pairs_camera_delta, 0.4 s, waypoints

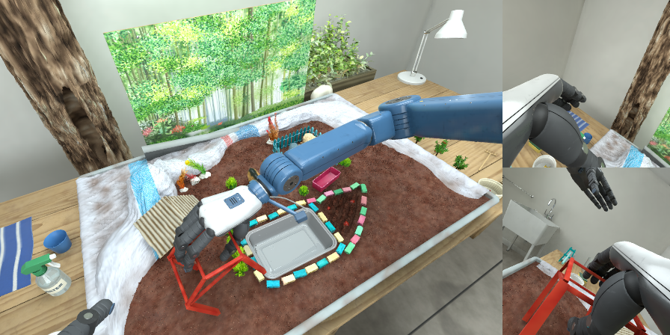R -107 223 651, -41 83 37, -74 -6 -67, 84, tips 21 14 176, 30 119 178, 6 119 178, -18 120 173, -39 122 155. L -279 177 340, -13 -26 96, 97 19 18, 136, tips 21 15 175, 30 -148 177, 6 -149 178, -18 -150 173, -40 -147 146. Camera 763, -3 -72 -70

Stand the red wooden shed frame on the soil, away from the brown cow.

R: position x=+0 y=+0 z=+0 rotation rx=-0.1 ry=-0.2 rz=+0.2 grip=-13 thumb thumb_x=+0 thumb_y=+2 thumb_z=+1 index index_x=+0 index_y=-7 index_z=+0 middle middle_x=+0 middle_y=-13 middle_z=+0 ring ring_x=+0 ring_y=-13 ring_z=+0 little little_x=+0 little_y=-3 little_z=+0 | L: position x=+0 y=+0 z=+0 rotation rx=+0.0 ry=+0.0 rz=+0.0
